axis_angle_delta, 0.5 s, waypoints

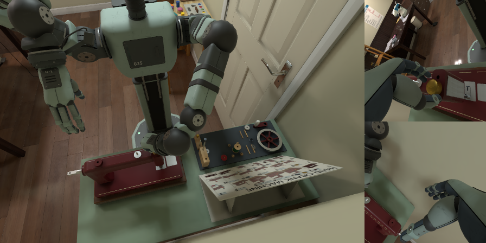R 438 -186 478, 0 0 -100, 100 0 0, 81, tips 13 -10 103, 18 89 104, 3 90 105, -11 90 102. L 473 -34 249, 1 -1 -100, 70 72 0, 36, tips 13 -15 104, 20 -64 105, 6 -64 106, -9 -34 55. Base. Camera 750 -7 849, -52 13 -85, 24 97 0

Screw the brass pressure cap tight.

right position: 0.0 0.0 0.0; rotation: -1.00 -0.08 -0.02 0.1
left position: 0.0 0.0 1.7; rotation: -0.09 0.63 -0.77 0.1; gripper: 3.7; thumb: 0.0 0.0 0.0; index: 0.0 0.0 0.0; middle: 0.0 0.0 0.0; ring: 0.0 0.0 0.0
base: 0.0 0.0 0.0
